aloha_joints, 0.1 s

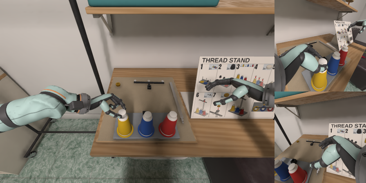R joints 24 54 25 130 110 -96 90, 459 -258 1005, 8 76 -64, 99 -11 0, 60, tips 13 3 105, 18 75 105, 3 76 105. L joints 59 71 -43 132 88 -44 82, 433 57 941, -27 -72 -64, -94 35 1, 14, tips 14 -21 104, 12 -58 105, 5 -37 56. Torso joints 158. Base. Head 0 31. Camera 208 -1 1272, 70 0 -71, 0 -100 0
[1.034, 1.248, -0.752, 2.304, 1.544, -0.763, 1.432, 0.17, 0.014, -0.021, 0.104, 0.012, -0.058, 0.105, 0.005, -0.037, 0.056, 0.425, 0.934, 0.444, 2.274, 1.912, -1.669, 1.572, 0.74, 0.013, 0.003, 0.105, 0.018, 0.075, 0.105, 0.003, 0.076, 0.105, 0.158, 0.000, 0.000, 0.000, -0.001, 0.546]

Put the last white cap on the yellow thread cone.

[1.029, 1.239, -0.765, 2.297, 1.539, -0.769, 1.430, 0.00, 0.014, -0.026, 0.103, 0.013, -0.054, 0.104, 0.005, -0.037, 0.056, 0.425, 0.934, 0.444, 2.273, 1.912, -1.669, 1.572, 0.75, 0.013, 0.003, 0.104, 0.018, 0.076, 0.106, 0.003, 0.076, 0.105, 0.158, 0.000, 0.000, 0.000, -0.001, 0.546]
